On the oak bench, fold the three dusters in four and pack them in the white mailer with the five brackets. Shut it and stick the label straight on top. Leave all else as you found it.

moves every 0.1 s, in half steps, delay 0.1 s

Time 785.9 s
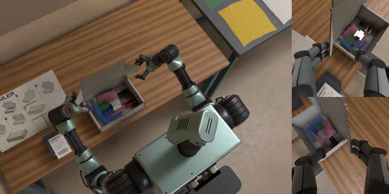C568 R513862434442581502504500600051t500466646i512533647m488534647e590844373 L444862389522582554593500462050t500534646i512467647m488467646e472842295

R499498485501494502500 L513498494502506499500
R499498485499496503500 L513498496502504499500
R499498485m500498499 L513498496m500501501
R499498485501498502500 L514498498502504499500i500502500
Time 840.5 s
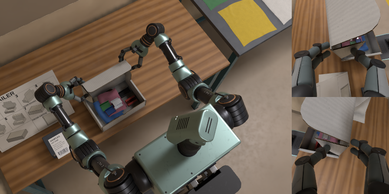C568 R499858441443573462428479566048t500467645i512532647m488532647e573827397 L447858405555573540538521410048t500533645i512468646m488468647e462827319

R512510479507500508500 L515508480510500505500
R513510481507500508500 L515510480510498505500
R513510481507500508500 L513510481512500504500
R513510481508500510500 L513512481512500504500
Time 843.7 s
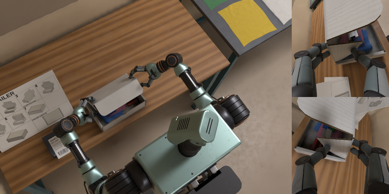C568 R511872425422559480441440553048t500468646i512532647m488532647e600844371 L458872388545559566529561426048t500533645i512468646m488468647e477845285

R510518484507498508500 L511518484511502503500
R510518486508498510500 L510520484512502504500
R510518486509498510500t500500499 L510520486510502505500i500506500
R510518486509500508500 L510520486510502505500
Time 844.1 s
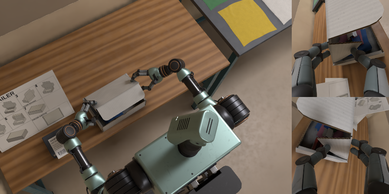C568 R513876422418555483444432548048t500467646i512532647m488532647e606845366 L461876385544555571526568431048t500533645i512468647m488468647e480846278

R508520487507500508500 L508520487512500504500
R507518489505500509500 L508518487509500503500i500505499
R507514489505500509500 L507516489507500502500
R506510492t500500501 L506512492507500502500
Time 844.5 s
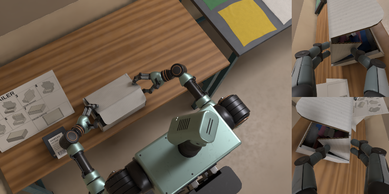C568 R514880420415551485449427545048t500467645i512532647m488532647e608845363 L462880383543551574524573436048t500533645i512469647m488468647e482846274

R504506494503500503500 L504508494
Rt500500501 Li500504499
hold
hold
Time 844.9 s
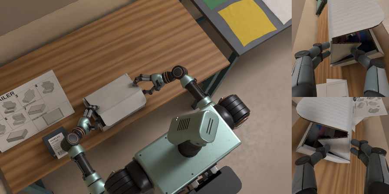C568 R515881419414550486450426544048t500467646i512532647m488532647e609845362 L462881383543550575524574437048t500533646i512469646m488468647e483846273

R503496501499500498500t500491500i500508500m500508500 Lm500501500
R506494504497500497500t500485500i500512500m500512500
R514492510496500495500t500484499
R519490513494502494500t500487499 Li500503500
R518486511490502489500t500493499
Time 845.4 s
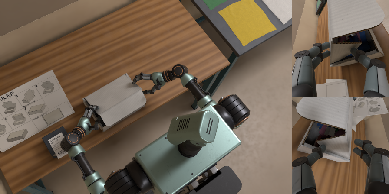C568 R516880421416552485447428545073t500453645i512543647m488542647e611845365 L462881383543550575524574437048t500533646i512469646m488468647e483846273

R513484506487500485500t500502500
R510482499486500483500t500506501
R510482492486502483500
R511482488486502482500t500503500 Li500502499
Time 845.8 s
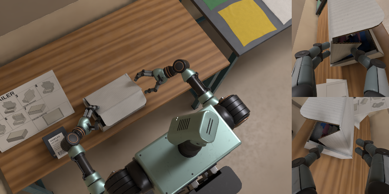C568 R519877422422559480441439552074t500453646i512544647m488544647e610844368 L462881383543550575524574437048t500533646i512469647m488468647e483846273

R512482486486502482500
R512482486486502482500
R511482484486502482500
R509482482486502482500
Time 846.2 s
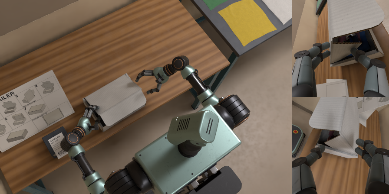C568 R521875420428565476435451558072t500455645i512544647m488544647e610844369 L462881383543550575524574437048t500533646i512469646m488468647e483846273

R506480481486500482500
R504478480486500482500 Li500502500
R499476477486502482500
R492478475486502482500 Li500501500
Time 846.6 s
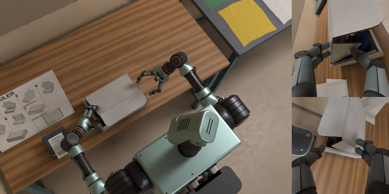C568 R523871416437571469430466563072t500455645i512544647m488544647e606844371 L462881383543550575524574437048t500533646i512469646m488468647e483846273

R488484477486502482500 Lm500502500
R482492478491502486500 Lm500502499
R477496482
R472498480499500498500
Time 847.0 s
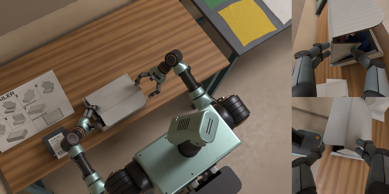C568 R520868411446576463428481567072t500455645i512544647m488544647e596845370 L462881383543550575524574437048t500533646i512468646m488468646e483846273

R469500476499500498500
R467502475
R467502477501500497500 Lm500501500
R469502476 Li500501500
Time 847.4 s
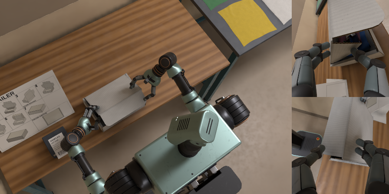C568 R514868407447576463428482567072t500455645i512544647m488544647e589846366 L462881383543550575524574437048t500533646i512468646m488468646e483846273

R470502478
R473504482
R479502486 Li500501500
R484502490
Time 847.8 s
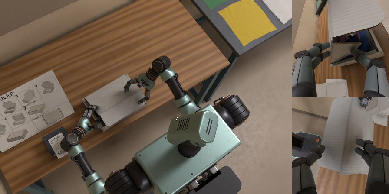C568 R507869403447577463428483567072t500455645i512544647m488544647e581845361 L462881382543550575524574437048t500533646i512468647m488468646e483846273

R491500492
Lm500501501
R501498497 Li500501500
hold
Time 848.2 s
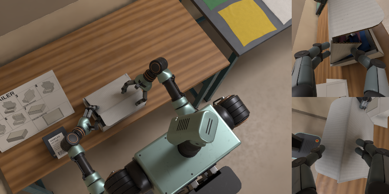C568 R505870401447577464428483567072t500455645i512544647m488544647e579845359 L462881382543550575524574437048t500533646i512468647m488468647e483846273

Lm500502500
hold
R502500499
R502504499
R502508499498500501500 Lm500502499
R504510499
R504510499
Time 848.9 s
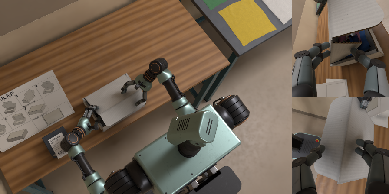C568 R505871401447576463428483567072t500455645i512544647m488544647e579845359 L462881382543550575524574437048t500533646i512468647m488468647e483846273

R504512499
R504510499
hold
R502502499 L499498498
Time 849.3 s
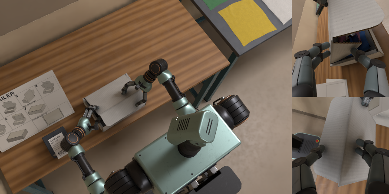C568 R505873401447576463428483567073t500454645i512544647m488544647e580845359 L462881382543550575524574437048t500533646i512468647m488468646e483846273

L494498496i500499500
Rt500501500 L486496490
L482494485m500501500
L479490482m500499500
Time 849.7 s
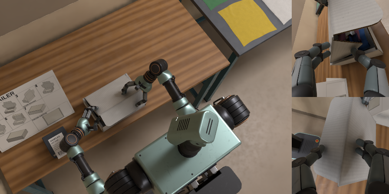C568 R505874401447576463428483567073t500454645i512544647m488544646e580845359 L461881381543550575524574437048t500533646i512468647m488469646e481846272

L477488480
L476484478
L478480478t500501500
Rm500499500 L481476481
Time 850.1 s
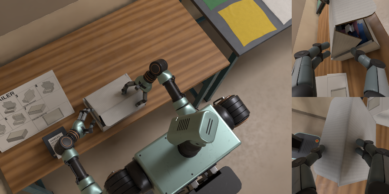C568 R505874401447576463428483567073t500455645i512544647m488544647e580845359 L455879378543550575524574437048t500533645i512468647m488468646e476844268

L486478483
Rt500501501 L492482488
L496488493
L499494496
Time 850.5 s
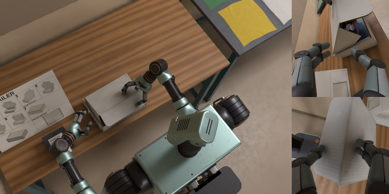C568 R505874401447576463428483567073t500455646i512544647m488544646e580845359 L452875374543550575524574437049t500533645i512468647m488468646e471842264

Rt500501500
L502498499
hold
R502500499t500504499i500496500
R502502499504500505500i500495500
R504506501510500511500t500505500
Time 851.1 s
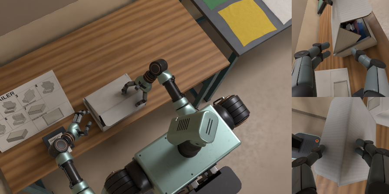C568 R505874401447576463428483567070t500456646i512542647m488544646e580846358 L452874374543550575524574437049t500533645i512468647m488468646e471841264

R504508501513500515500t500504500i500497500m500496500
R504506501513500515500t500505500i500497500m500495500
R503506501513500515500t500506500i500496500m500493500
R503508501515500514500i500496500
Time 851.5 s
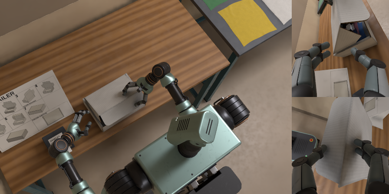C568 R505875402441574469430471566064t500460645i512539647m488543646e584847355 L452874374543550575524574437049t500533645i512468647m488468646e471841264

R503508501515500514500t500506500i500496500m500493500
R503508501513500515500t500506499i500496499m500493499
R503504501508500510500i500496499m500493499
Rt500505499m500493499
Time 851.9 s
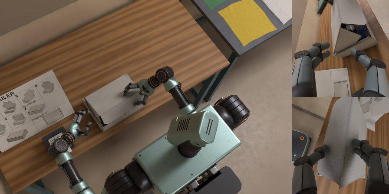C568 R505876402433571476433458562056t500464646i512534647m488540647e588847351 L452874374543550575524574437049t500533645i512468647m488468646e471842264

Rt500505499i500497500m500493500
Rm500493500
Rt500504500i500498500m500494500
R504500499t500502500i500499500m500495500
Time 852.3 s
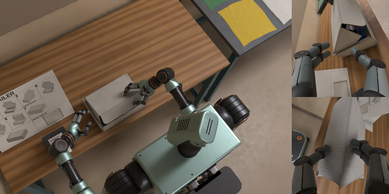C568 R505877402432570477434456561052t500466645i512532646m488538647e589848351 L451874374543550575524574437049t500533645i512468647m488468646e471842264

Rt500503500m500494500
R503502501506500504500t500504499i500498500m500493499
R503504501510500511500t500505499m500492499
R505504503513500515500i500497500
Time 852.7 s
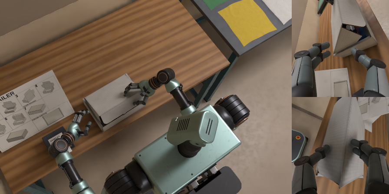C568 R505877402431569479435453560051t500466645i512531646m488537647e590848350 L452874374543550575524574437049t500533645i512468647m488468646e471842264

R505504503513500515500
R503504503513500515500t500504500i500497500
R501506504513500515500t500505500i500496500
R501506504513500515500m500495500
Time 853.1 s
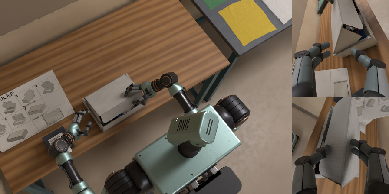C568 R505878403424563485440442555047t500469645i512530646m488534646e594848347 L452874374543550575524574437049t500533645i512468647m488468646e471842264

R503506503513500513500t500505500m500495500
R503504501509500508500i500496499
Rm500495499
Rt500502499i500497499m500497499
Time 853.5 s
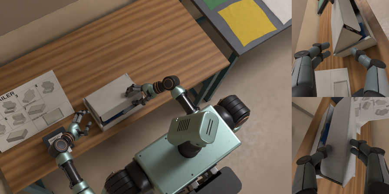C568 R505879403420559489445434551043t500471645i512529646m488532647e597848345 L452874374543550575524574437049t500533645i512468647m488468646e471842264

Rt500501500i500498500m500498500
Ri500499500
Rt500501500m500499500
R502500499501500502500t500501500i500499500m500499500
Rt500500499
R502504499503500501500t500499500
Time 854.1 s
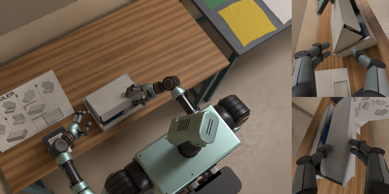C568 R505879403419558489445433551044t500470645i512529647m488532647e597848345 L452874374543550575524574437049t500533645i512468647m488468646e471842264

R503508497505500503500m500499500
R505512496506500506500i500499500
R505514496509502508500t500501500
R505516496511502507500
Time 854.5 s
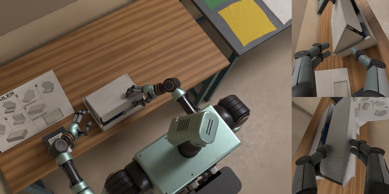C568 R506880403418556491447430548045t500469645i512529647m488532647e599848343 L452874374543550575524574437049t500533645i512468647m488468646e471842264

R504516494511500507500
R504518494511500507500
R504516494508500506500i500500499
R503514497508500506500
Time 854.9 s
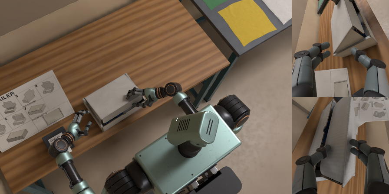C568 R506884402415553495450425543045t500469645i512529647m488532647e601847340 L452874374543550575524574437049t500533645i512468647m488468646e471842264

R503510497506500504500
R501506497503500503500i500499500
hold
hold
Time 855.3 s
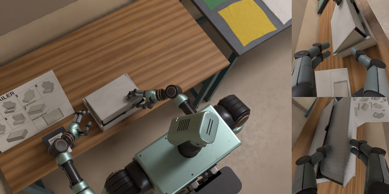C568 R506886402414551497452422541045t500469645i512530646m488532647e602847339 L452874374543550575524574437049t500533645i512468647m488468646e471842264

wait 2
R502498499497500497500
R502496499492500494500
R502496499487500492500
R502494499484500490500
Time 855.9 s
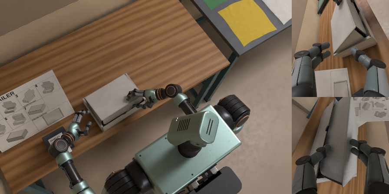C568 R507886401416553495450425544046t500468645i512529646m488533647e601847339 L452874374543550575524574437049t500533645i512468647m488468646e471842264

R504492499483500487500
R502492499482500485500
R501492497482500483500
R503494497484500482500
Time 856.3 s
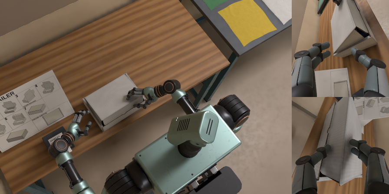C568 R507885401421560488444437553045t500469645i512529646m488533647e599848342 L452874374543550575524574437049t500533645i512468647m488468646e471842264

R503496497484498482500t500497500i500503500m500499499
R503498497484498482500t500497500
R503500497487500485500m500497499
Rm500495500
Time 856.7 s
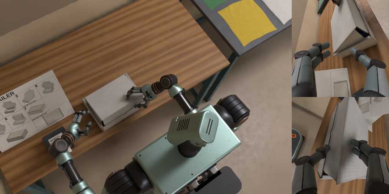C568 R507884401429568480436450559049t500467645i512531646m488535646e595848347 L452874374543550575524574437049t500533645i512468647m488468646e471842264

hold
R502498499m500494500
Rm500494500
Rm500493500
R503500497497500497500m500493500
